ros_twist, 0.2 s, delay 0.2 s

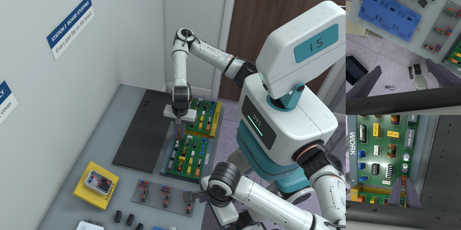R 369 -193 29, 0 0 -100, 82 -58 0, 12. L 436 251 190, 0 0 -100, 0 -100 0, 128. Base. Camera 659 508 1040, -23 -62 -75, -94 34 0

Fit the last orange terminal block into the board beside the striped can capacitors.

right_twist: {linear: {x: 0.000, y: 0.000, z: 0.000}, angular: {x: 0.00, y: 0.00, z: 0.00}}
right_gripper: {position: 0.027}
left_twist: {linear: {x: 0.000, y: 0.000, z: 0.000}, angular: {x: 0.00, y: 0.00, z: 0.00}}
left_gripper: {position: 0.128}
cmd_vel: {linear: {x: 0.000, y: 0.000}, angular: {z: 0.00}}
